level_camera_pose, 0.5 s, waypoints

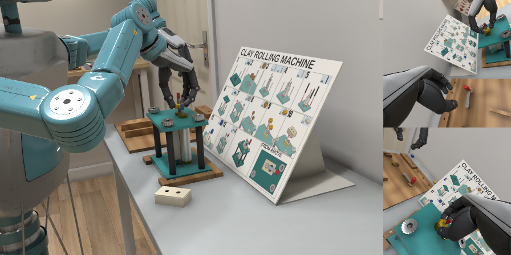R -47 227 965, 0 100 0, 87 0 49, 17, tips 15 28 124, 24 60 125, 6 61 125. L -66 200 1255, -1 100 0, -91 -1 42, 25, tips 15 -27 125, 24 -67 125, 7 -67 125. Base. Camera 393, -2 29 96, 100 8 0
R488557491500600500587500549017t500500500i500500500m500500500 L484550564499600500409499542025t500500500i500500500m500500500 B500500500

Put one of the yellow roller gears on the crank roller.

R488559491500600500587500549003t500512497i499496499m500494498 L484550564500600500409500542026m500501500 B500499500
